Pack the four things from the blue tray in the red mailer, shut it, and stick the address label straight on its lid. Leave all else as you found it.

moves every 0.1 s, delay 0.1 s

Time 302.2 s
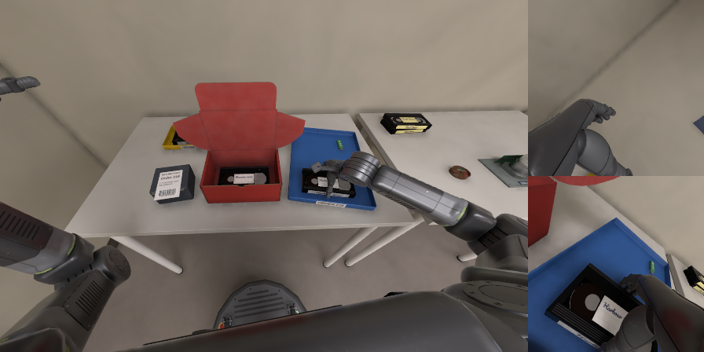C551 R560632351499600500511500599096t515493625i521615619m504610623r487613618l472606601e621587278 L390532332531501595595505469096t515512623i521394624m504394625r487393622l472396602e408611270 E491549

Ri500481505m500482502r500495502
Rm500481502
Rt500538499r501495502
Rr501495502
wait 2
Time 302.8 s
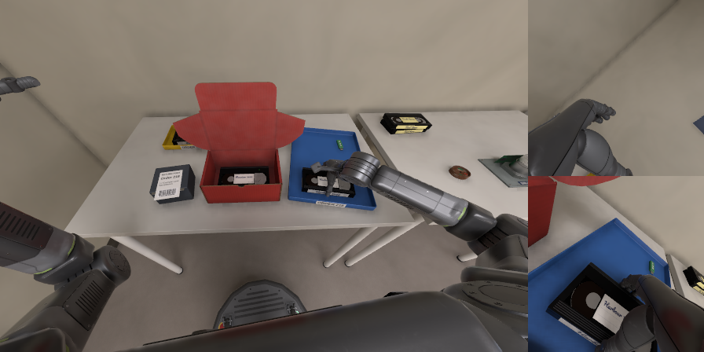C551 R560632351499600500511500599096t516498626i521612620m504611623r488611619l472605601e621587278 L390532332531501595595505469096t515512623i521394624m504394625r487393622l472396602e408611271 E491549

R500489500r500494502
R498478500
R492466502500498500500
R485460502500496500500e494493517
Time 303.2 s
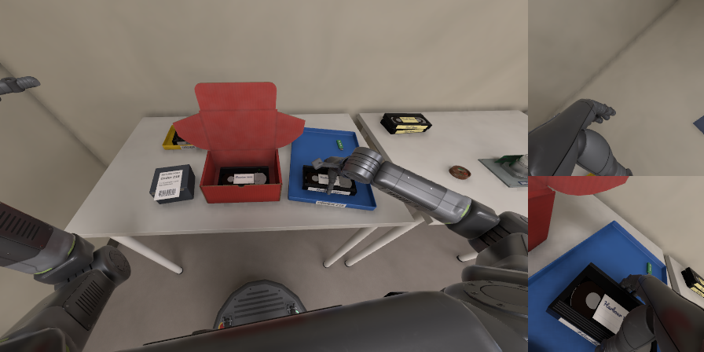C551 R560627351499600500510500599096t516498626i521612620m504611623r487611620l472605601e621586278 L390532332531501595595505469096t515512623i521394624m504394625r487393622l472396602e408611270 E491549

R477455503500495500500t499539499m501481502e488495524
R471453504500494500500e482497530
R464457504500494500500
R458463502500495500500
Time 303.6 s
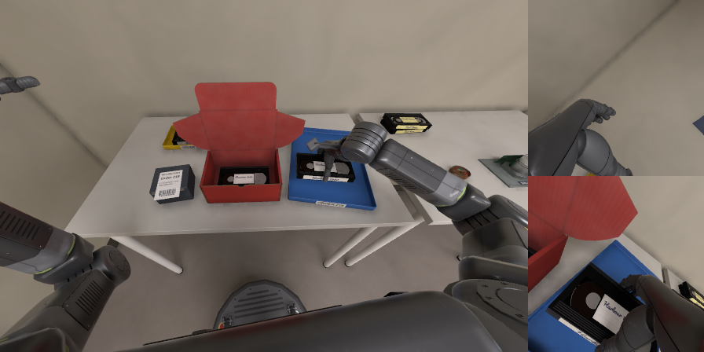C551 R549608353499600500502500600096t516498626i521612620m504611623r487611620l472605601e614584291 L390532332531501595595505469096t515512623i521394624m504394625r487393622l472396602e408611270 E491549

R452473499500496500500
R448482498500497500500
R445491496500497500500t498539499r501494502
R444495495
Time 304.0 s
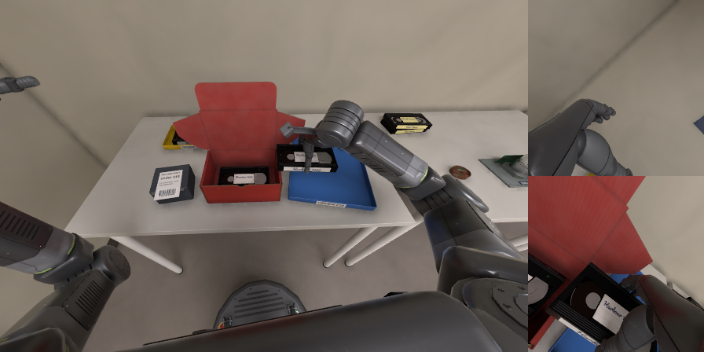C551 R531601352499600500498500600096t516498626i521612620m504611623r487611620l472605601e602586302 L390532332531501595595505469096t515512623i521394624m504394625r487393622l472396602e408611270 E491549

R444498495
R444499495500499500500e451501522
R445500494500498500500e452499519
R445499494e451498516
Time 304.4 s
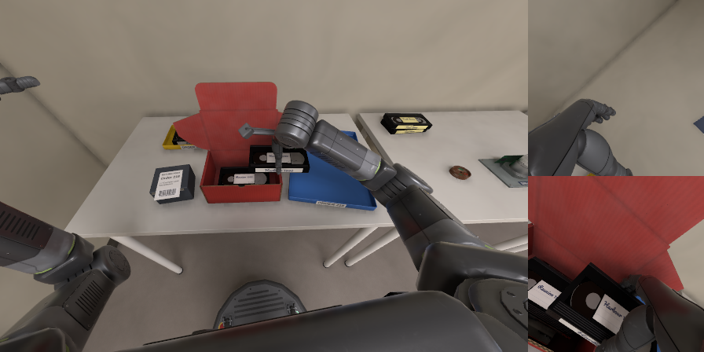C551 R509601351500600499496501600096t515498626i521612620m504611623r488611620l472605601e582588312 L390533332531502595595505469096t515512623i521394624m504394625r487393622l472396602e408611270 E491549

R446499494
R448498495501499501500
R458499496501498501500
R470499496e475492505
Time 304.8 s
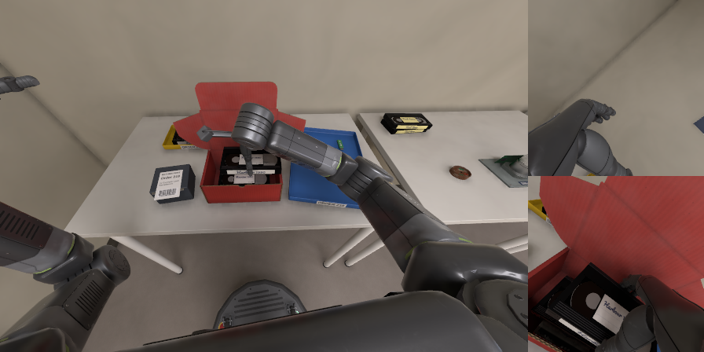C551 R488601349500600500494500600096t515498626i521612620m504611623r488611620l472605601e563587317 L390532332531501595595505469096t515512623i521394624m504394625r487393622l472396602e409611270 E491549

R485498498e488491504
hold
R502498499500500500500
R502499499
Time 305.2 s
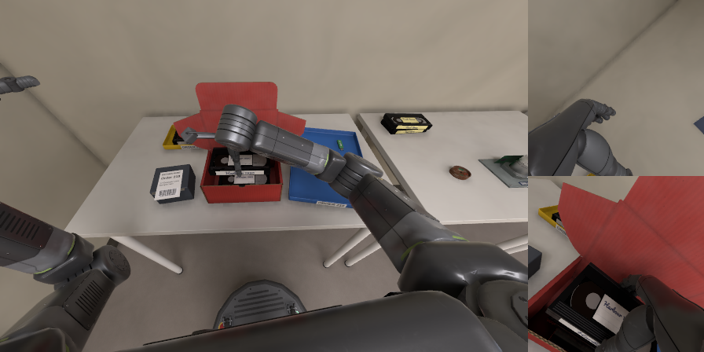C551 R482601349499600500494500600096t515498626i521612620m504611623r488611620l472605601e557585319 L390532332531501595595505469096t515512623i521394624m504394625r487393622l472396602e409611270 E491549

hold
R501503502e502498501
R501511505i500480505m501480502e507495502
R501520508e509498501
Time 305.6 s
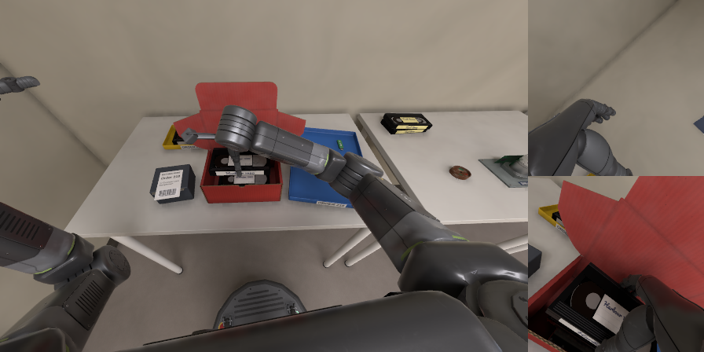C551 R482602349500600500494500600096t515498626i521612620m504611623r488611620l472605601e557584319 L390532332531501595595505469096t515512623i521394624m504394625r487393622l472396602e409611270 E491549

R501527506e507506497
R501531503e506513494
R501531500e505514493
R501526499
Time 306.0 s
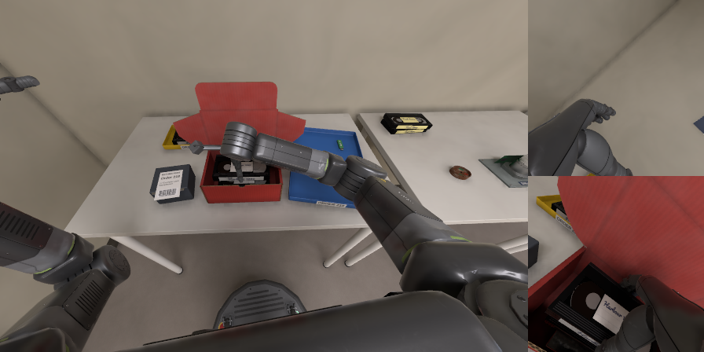C551 R482614351500600500493500600096t515498626i521612620m505611623r488611620l472605601e560586318 L390532332531501595595505469096t515512623i521394624m504394625r487393622l472396602e409611270 E491549

R501517499
R501511499
R502509499
R501507500t499519502i500490503m500490502r500497501
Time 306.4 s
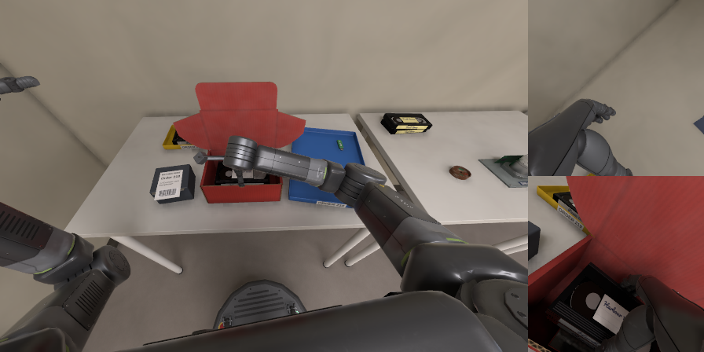C551 R482622351500600500493500600096t515498626i521612620m505611623r488611620l472605601e561590316 L390532332531501595595505469096t515512623i521394624m504394625r487393622l472396602e409611270 E491549

R501503502t500499500i500500501m500500501r500500501
Ri500501499m500501499r500501499l500501499
Rt500501500i500502498m500502498r500502499l500502499
Rt500501500i500502498m500502498r500503498l500503498
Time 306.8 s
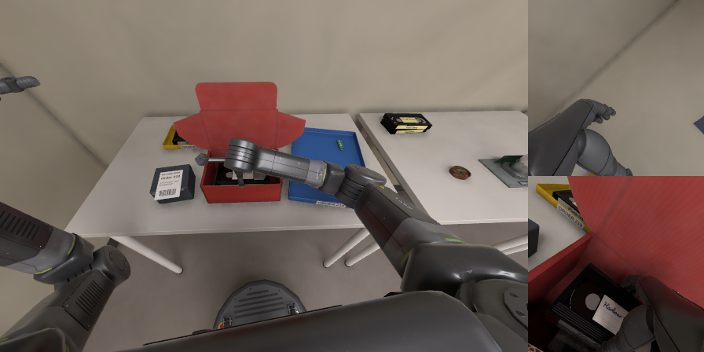C551 R482623352500600500493500600096t515494625i521613619m504612623r488612619l472606600e561591316 L390532332531501595595505469096t515512623i521394624m504394625r487393622l472396602e409611270 E491549

R501499500t500499500i500503498m500503498r500503498l500503498
Rt500498500i500503498m500503498
Ri500502499m500502499r500499500l500501500
Ri500499501m500499501r500499501l500499501
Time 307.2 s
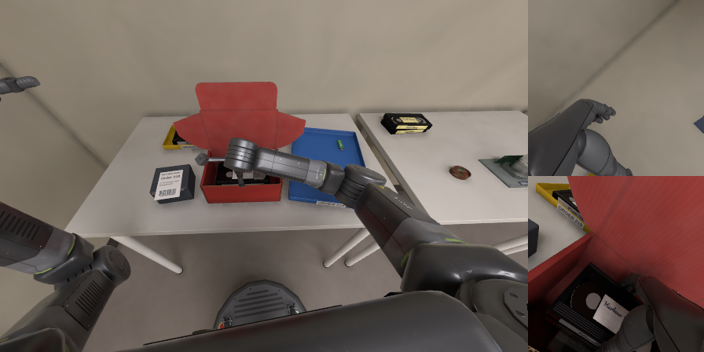C551 R482623352500600500494500600096t515493625i521617616m504616620r488614618l472609599e561591316 L390532332531501595595505469096t515512623i521394624m504394625r487393622l472396602e409611270 E491549

R502493499t500494497m500497501l500500501
R504481499t500490495m500497501l500501500
R507466499i500499502
R510452499500499500500i500498502
R518453498501495500500t500502503m500495503r500493503l500493505e514478509
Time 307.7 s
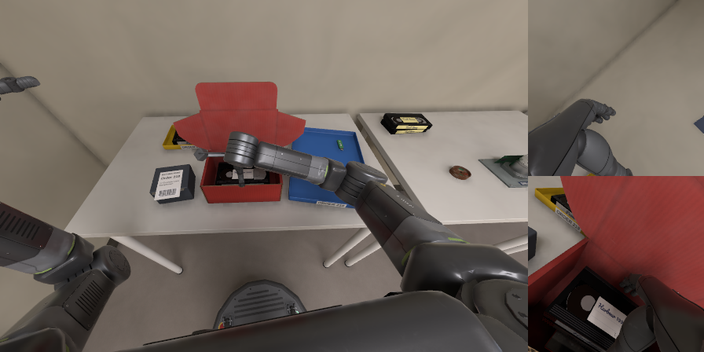C551 R483616352500600500494500600096t515485621i521615618m504613622r488614618l472609599e561588317 L390532332531501595595505469096t515512623i521394624m504394625r487393622l472396602e409611270 E491549

R529468496504488499500t500508505i500493504m500490504r500488503l501488507e534484503
R540485495505483498500t500510504i500489506m500488503r500487503l501489507e550492494
R545493494506481498500t500512502i500489505m500489501r500490501e557496487
R544496494506481498500t500509501i500488503m499489500r500489500l500495502
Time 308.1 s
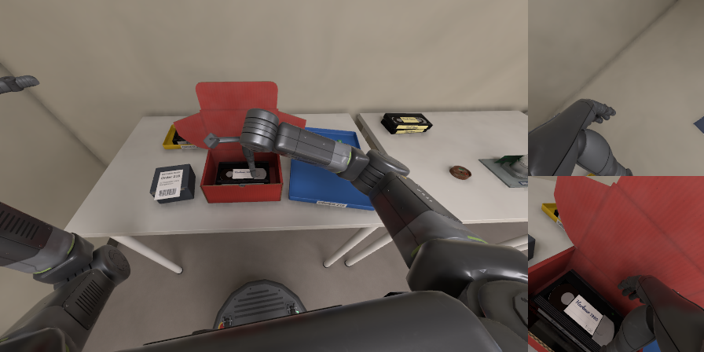C551 R493603351501600504480496598096t515490624i521609623m505604625r488603621l472599605e573582318 L390532332531501595595505469096t515512623i521394624m504394625r487393622l472396602e409611270 E491549

R543497494506480498500t500504500i500489501m499488500r500489500l500493503
R543496494506480498500t500502500i500494499m500488500r500488500l500489502
R544496494505480498500t500506500i500496498m500488500r500488500l499487501
R543497494505481498500t500511500i500493499m500488500r500488500l500489500
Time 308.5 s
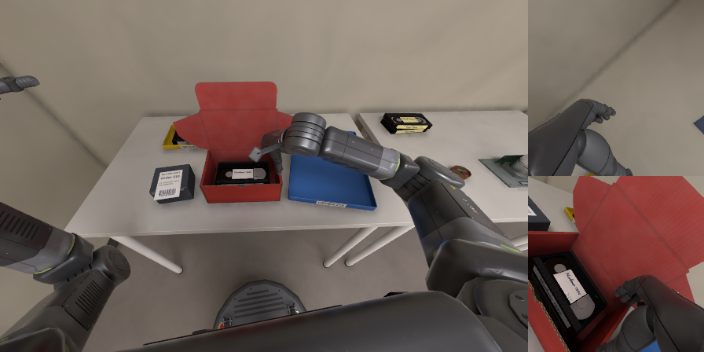C551 R512602349501599514451488586076t515499625i521592626m504587625r488587622l473586610e601579306 L390532332531501595595505469096t515512623i521394624m504394625r487393622l472396602e408611270 E491549

R544498495505481498500t500510500i500489500m500490500r500495500l500497500
R544498497506480498500t500510500i500488500m500495500r500495500l500498500
R546500501506480497500t500510500i500489500m500497500
R547502507506481497500t500509500i500495500
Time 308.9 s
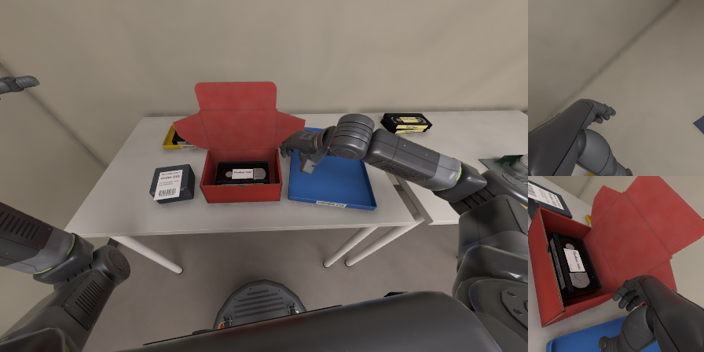C551 R527601348500598521432485572054t515510625i521582626m504576625r488579622l473579610e616574294 L390532332531501595595505469096t515512623i521394624m504394625r487393622l472396602e408611270 E491549

R550505514506482496500t500503500i500496500
R550508521506483495500t500501500m500499500
R549510528506485494500t500501500
R546513533506487494500
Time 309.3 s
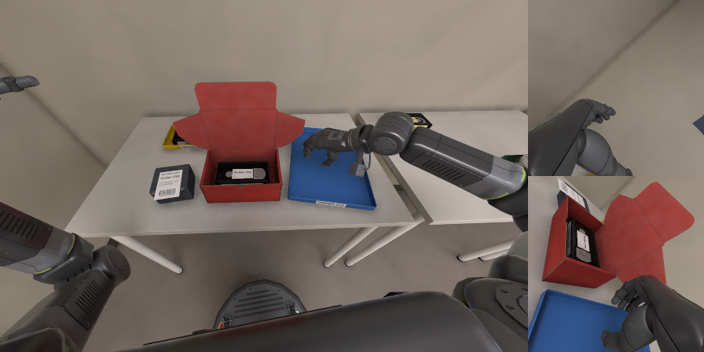C551 R546603354499596528416484551043t515517625i521575626m504575625r488576622l472577609e627566280 L390532332531501595595505469096t515512623i521394624m504394625r487393622l472396602e408611271 E491549

R543515535506488493500
R541515536506489493500
R540515536505489493500e493506512
R541515537505490493500
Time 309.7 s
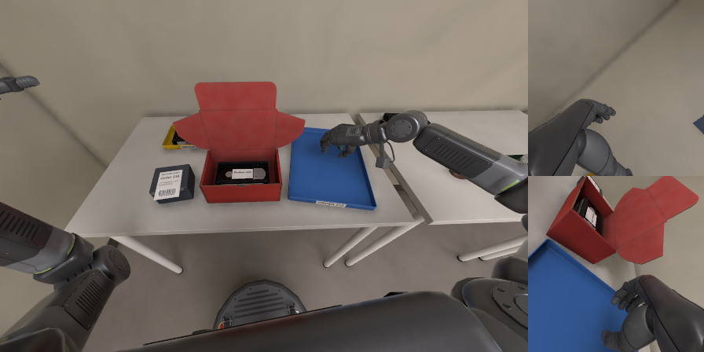C551 R564608367501593536407488535041t515518625i521575626m504575625r488576622l472577609e628566279 L390532332531501595595505469096t515512623i521394624m504394625r487393622l472396602e408611271 E491549

R542515537505490493500
R541515536505490493500
R541515536506490493500
R537513533505491494500
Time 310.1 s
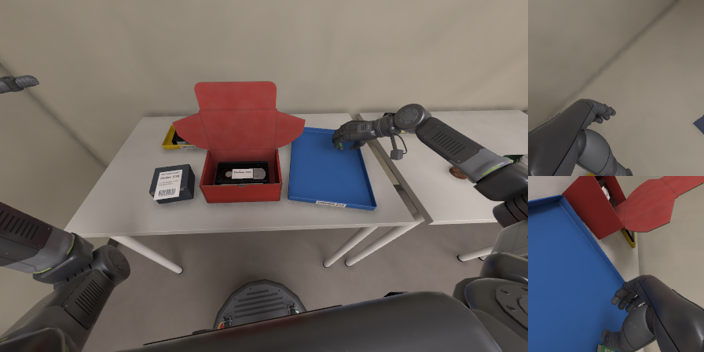C551 R581615382504591542403494522041t515518625i521575626m504575625r488576622l472577609e623570286 L390532332531501595595505469096t515512623i521394624m504394625r487393622l472396602e408611271 E491549

R530510526504493495500
R520506516503495496500
R510502507
hold
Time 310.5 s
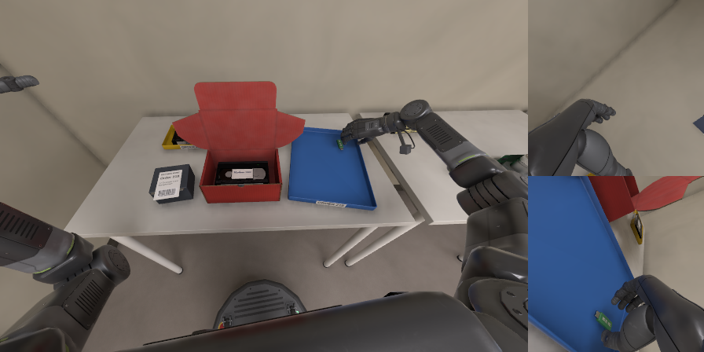C551 R593619393504588547401499511041t515518625i521575626m504575625r488576622l472577609e615574294 L390532332531502595595505469096t515512623i521394624m504394625r487393622l472396602e408611270 E491549

hold
hold
hold
hold
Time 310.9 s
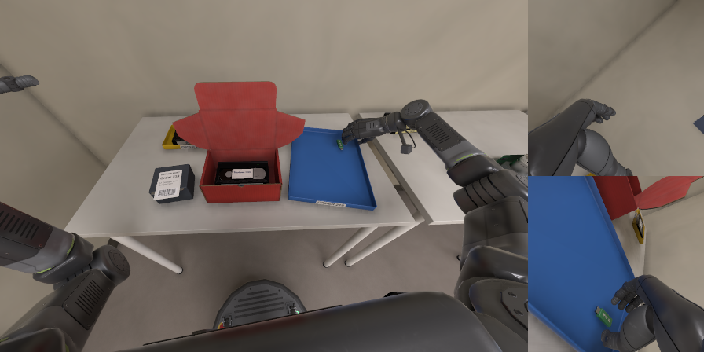C551 R594620394505588548401500510041t515518625i521575626m504575625r488576622l472577609e615574295 L390532332531502595595505469096t515512623i521394624m504394625r487393622l472396602e408611270 E491549

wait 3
R495504508
R491511518
R487518526
R488520526
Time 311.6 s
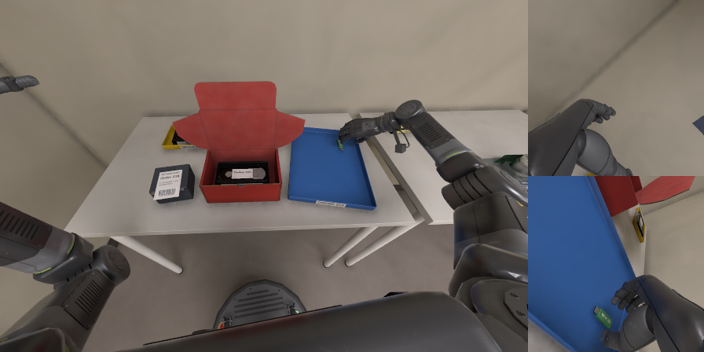C551 R591624400505588548401500511041t515518625i521575626m504575625r488576622l472577609e608575302 L390532332531502595595505469096t515512623i521394624m504394625r487393622l472396602e408611271 E491549

R491518519
R495515510
R499513503
R500512501
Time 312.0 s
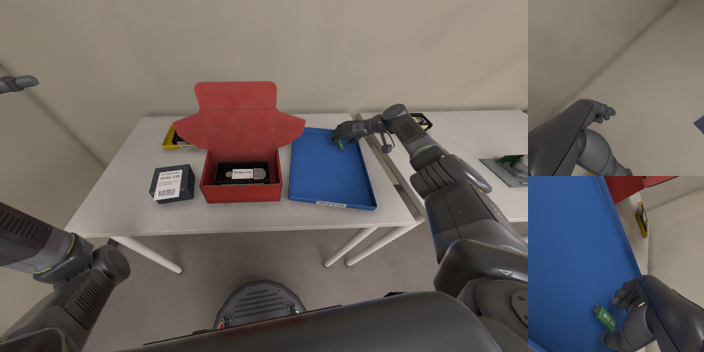C551 R589631405505588548401500511041t515518625i521575626m504575625r488576622l472577609e599577308 L390532332531502595595505469096t515512623i521394624m504394625r487393622l472396602e408611270 E491549

R500508500
R500503500
hold
Rt500504500i500497500m500497500r500497500l500498500
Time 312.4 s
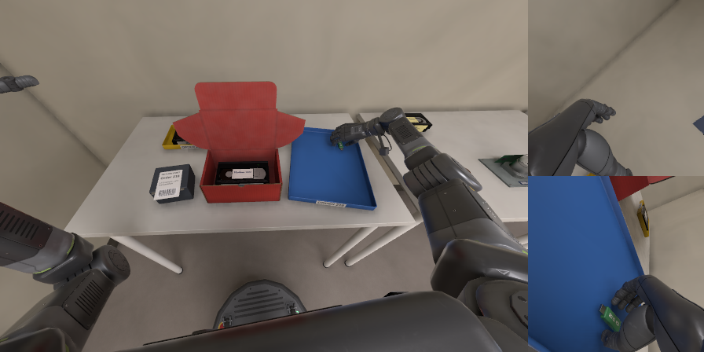C551 R589633406505588548401500510041t515518625i521574625m504575625r488576622l472577609e597577310 L390532332531501595595505469096t515512623i521394624m504394625r487393622l472396602e408611271 E491549

Rt500506499i500495500m500495500r500495500l500496500
Rt500506499m500495500r500495500l500496500
Rt500505500i501495500m500495500r500495500l500496500
Ri501495500m500495500r500495500l500495500
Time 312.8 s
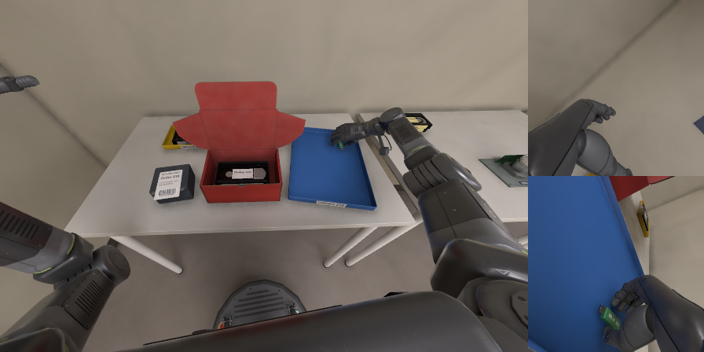C551 R589633406505588548401499510032t515524624i520572625m504570625r488571622l472574609e597577310 L390532332531501595595505469096t515512623i521394624m504394625r487393622l472396602e408611271 E491549

Rt500503500i501494500m500495500r500495500l500495500
Rt500504500i500494500m500495500r500495500l500495500
Rt500505500i500493500m500495500r500495500l500495500
Ri500493500m500495500r500495500l500495500
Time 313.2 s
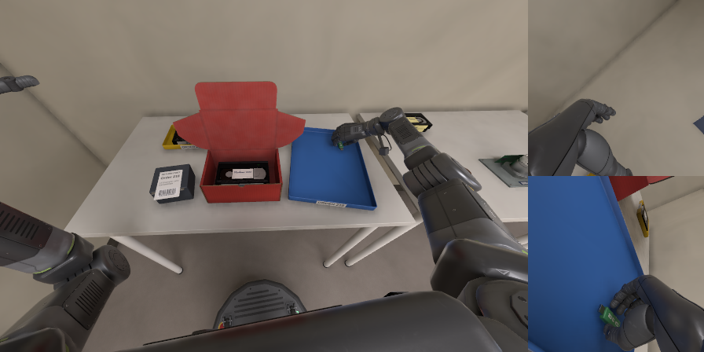C551 R589632406505588548401499510022t515528624i521568626m504563625r488565622l472567609e597577310 L390532332531501595595505469096t515512623i521394624m504394625r487393622l472396602e408611271 E491549

Rt500504500i501493499m500495500r500495500l500494500
Rt500505500i501492499m500495500r500495500l500494500
Rt500500499i500496500m500495500r500495500l500494500
Rt500503499i500498499m500499499r500495500l500495500
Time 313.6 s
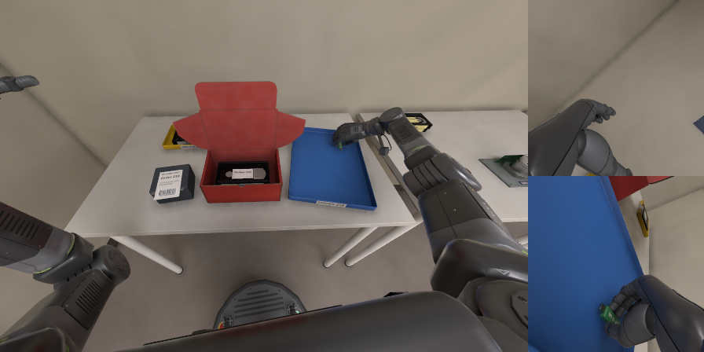C551 R589632406505588548401499510015t515530625i521562626m504558626r488558622l472559609e597577310 L390532332531501595595505469096t515512623i521394624m504394625r487393622l472396602e408611271 E491549

Rt500509498i500496499m500499499
Rt501514497i500495498m500499499
Rt501514496i500493498m500497499
hold
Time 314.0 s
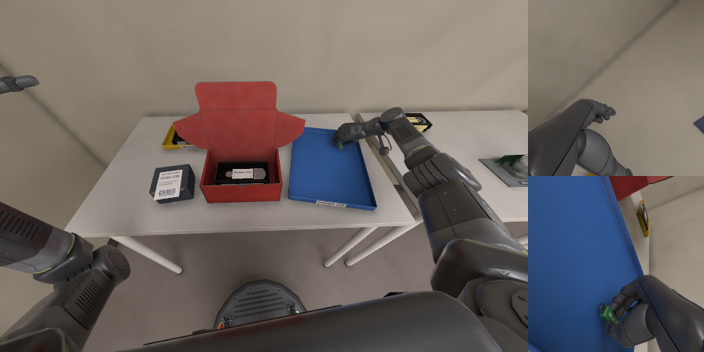C551 R589632406505588548401500511014t515532625i521562626m504559626r488554622l472556609e597577310 L390532332531501595595505469096t515512623i521394624m504394625r487393622l472396602e408611271 E491549

Rt501512496m501496498
hold
hold
hold
hold
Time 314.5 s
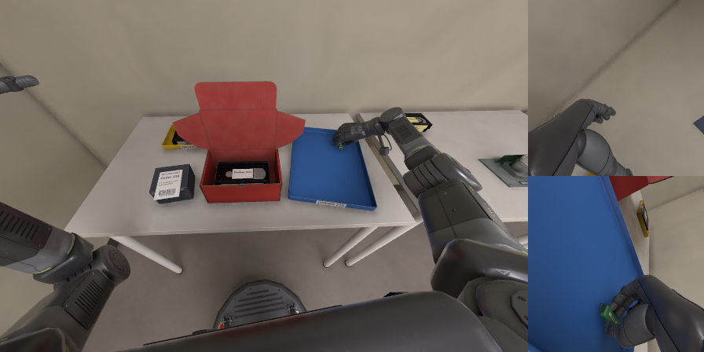C551 R589632406505587548401500511013t515532624i521562626m504559625r488554622l472556609e597577310 L390532332531501595595505469096t515512623i521394624m504394625r487393622l472396602e408611271 E491549

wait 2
R500491495 L507508501500502500500t500496501i500505501m500505500r500505500l500503502
R500481489e525495483 L515517504499505500500
R499472478500501500500t501509498 L523527506498508500500i500505501m500505500r500505500l500503502
R496472466t501508498i500494498 L528532506498509500500t500494500i500506500m500505500r500505500l500504502
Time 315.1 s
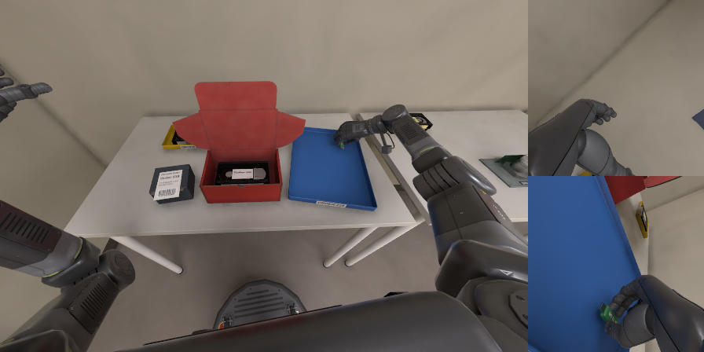C551 R589627402506588548401500511014t515532624i521562626m504559625r488554622l472556609e605576303 L395538333536503593593504464094t515508624i521400625m504399625r488398622l472399604e412616267 E491549

R493471456 L530537507498510500500t500494500m500505500r500505500
R491470451t501510497 L532538508498511500500t500494500i500504500m500505500r500505500l500503501e515524464
R490469448t501512497i499493498 L532540509498511500500t500495500i500505500m500505500r500505500e510521460
R489470447 L532540509498511500500t500494500i500505500m500505500r500505500e507517459
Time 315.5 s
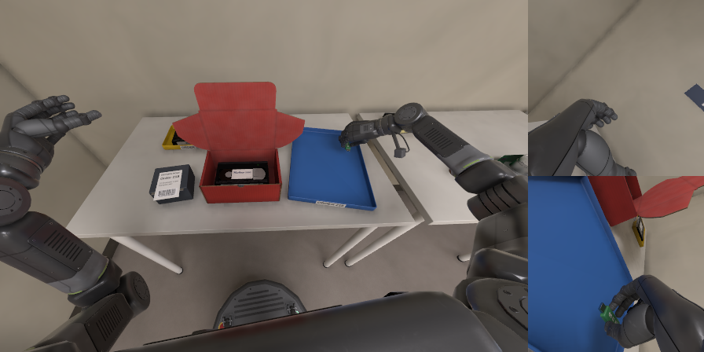C551 R587618387506588548401500512014t515532624i522562626m504559625r488554622l472556609e618573291 L406552336547505588588503452082t515502624i521405625m504404625r488404622l472403606e419623259 E491549

R489470447 L531540509498511500500t500494500i500504500m500505500r500505500l500504502e504513461
R488470447 L532540509497511500500t500494500i500505500m500505500r500505500l501509504e505510464
R480473451 L532541509497511500500t500495500i500505500m500505500r500505500l501514503e509509471
R469477458 L531539509498511500500t500495500i500505500m500505500r500505500l501510502
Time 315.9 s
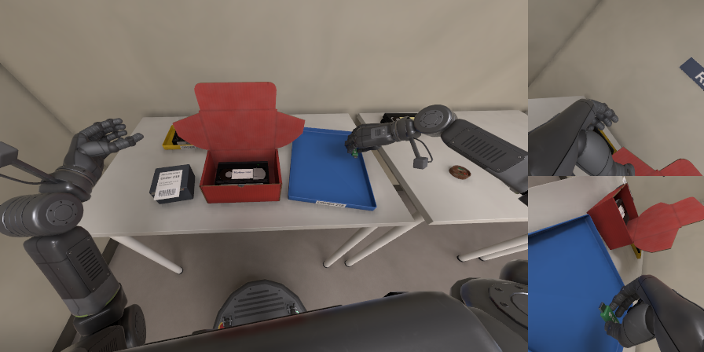C551 R582606366506588548401500512014t515532624i521562626m504559625r488554622l472556609e630563274 L420568340560508580580502440068t515494624i521412625m504410625r488410622l472409608e421629244 E491549

R456485470 L525533509498509500500t500495500i500505500m500505500r500505500
R446492483t501509497i500493498 L518524507498506500500t500495500i500505500m500505500r500505500l500503500
R440498492t501508498i500494498 L510514504499503500500t500495500i500505500m500505500r500505500
R439500496 Lt500496500i500505500m500505500r500505500l500503500
